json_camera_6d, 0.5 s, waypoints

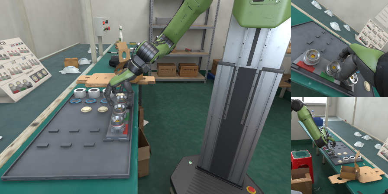R -104 20 676, -4 91 40, -100 -4 -2, 49, tips 15 14 124, 24 79 125, 7 79 125, -10 40 66. Base. Camera 1150, 1 -90 -43
{"arm": {"position": [-0.104, 0.020, 0.676], "rotation": [0.004, 0.404, -0.915, -0.999, -0.037, -0.021], "gripper": 0.049, "thumb": [0.015, 0.014, 0.124], "index": [0.024, 0.079, 0.125], "middle": [0.007, 0.079, 0.125], "ring": [-0.010, 0.040, 0.066]}, "base": [0.000, 0.000, 0.000]}

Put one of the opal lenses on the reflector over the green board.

{"arm": {"position": [-0.106, -0.005, 0.677], "rotation": [-0.115, 0.410, -0.905, -0.992, -0.102, 0.080], "gripper": 0.049, "thumb": [0.015, 0.015, 0.124], "index": [0.024, 0.079, 0.125], "middle": [0.007, 0.079, 0.125], "ring": [-0.010, 0.041, 0.066]}, "base": [0.000, 0.000, 0.000]}
